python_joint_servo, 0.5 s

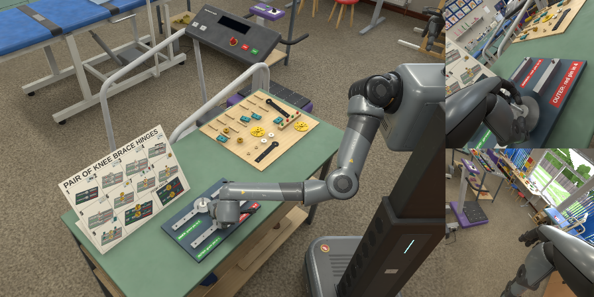R joints 86 79 -53 120 -102 99 -102, 472 -154 476, 0 -1 -100, 94 -34 0, 96, tips 17 -13 122, 29 106 123, 6 107 125, -18 107 121. L joints -47 19 65 77 86 -65 -71, -69 677 36, 0 0 -100, -93 -37 -1, 13, tips 17 -25 108, 26 -65 110, 6 -45 64, -14 -42 57. Torso joints 770. Base. Camera -823 680 1142, 72 -1 -70, -1 -100 0
right.servo_j([1.503, 1.377, -0.921, 2.099, -1.787, 1.731, -1.786])
right.gripper.move(0.096)
right.move_thumb(0.017, -0.013, 0.122)
right.move_index(0.029, 0.106, 0.123)
right.move_middle(0.006, 0.107, 0.125)
right.move_ring(-0.018, 0.107, 0.121)
left.servo_j([-0.821, 0.333, 1.138, 1.350, 1.505, -1.142, -1.236])
left.gripper.move(0.013)
left.move_thumb(0.017, -0.025, 0.108)
left.move_index(0.026, -0.065, 0.110)
left.move_middle(0.006, -0.045, 0.064)
left.move_ring(-0.014, -0.042, 0.057)
torso.move(0.770)
base.move(0.000, 0.000, 0.000)

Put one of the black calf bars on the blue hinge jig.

right.servo_j([1.502, 1.377, -0.921, 2.098, -1.788, 1.730, -1.788])
left.servo_j([-0.892, 0.302, 1.160, 1.535, 1.511, -1.187, -1.109])
left.gripper.move(0.023)
left.move_thumb(0.017, -0.020, 0.107)
left.move_index(0.027, -0.073, 0.109)
left.move_middle(0.006, -0.044, 0.074)
left.move_ring(-0.013, -0.040, 0.066)
